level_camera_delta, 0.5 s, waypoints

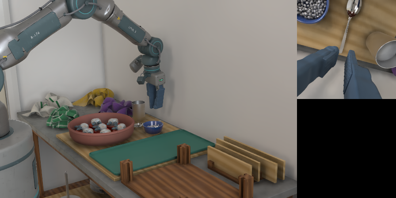R 4 536 1780, 3 99 11, -56 -8 83, 16. Base. Camera 622, -1 28 96, 100 4 0

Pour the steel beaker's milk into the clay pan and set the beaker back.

R429460551503539463541 B500500500
